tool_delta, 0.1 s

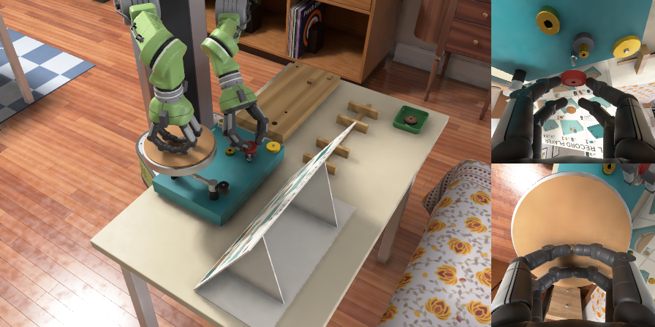R -170 747 839, 0 100 0, 98 0 -22, 2, tips 18 -9 131, 18 8 131, -18 6 129, -18 -6 129. L 3 811 928, 30 75 -59, 89 0 45, 35, tips 18 26 146, 18 -25 147, -18 -16 144, -18 16 144. Base. Camera 936, -1 69 72, 100 1 0

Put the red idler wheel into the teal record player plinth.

R500500498500500500498t500508495i500483487m500487492r500513492 L501501501500500500485t500493498i499510497m500500500r500500500 B500500500
